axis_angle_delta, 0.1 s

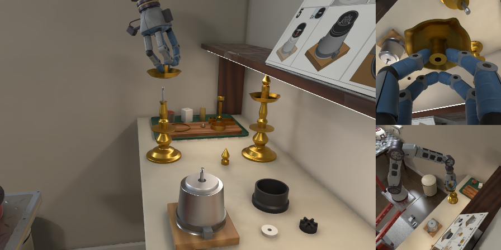R 583 -444 310, -20 -30 -93, 83 -56 0, 17, tips 19 -16 146, 18 16 146, -18 5 142, -18 -6 142. Base. Camera -249 -338 426, 93 -18 -33, -19 -98 2

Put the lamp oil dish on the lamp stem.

position: 4.3 -0.4 -1.8; rotation: 0.00 0.00 1.00 8.0; gripper: 0.2; thumb: 0.0 1.8 -0.8; index: 0.0 -2.5 -1.2; middle: 0.0 -1.3 -0.7; ring: 0.0 1.2 -0.6
base: 0.0 0.0 0.0
